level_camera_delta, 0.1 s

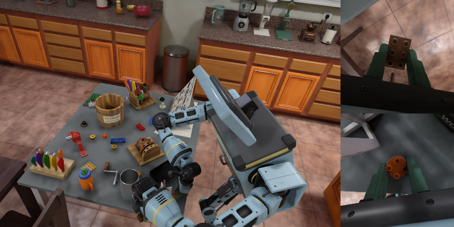R 115 1181 774, -26 97 0, -3 -1 100, 31. L -51 1074 587, 0 100 0, 58 0 -82, 31. Base. Camera 1202, 4 63 78, 100 -7 0

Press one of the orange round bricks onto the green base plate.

R500494500500500500470 L500500500500500500470
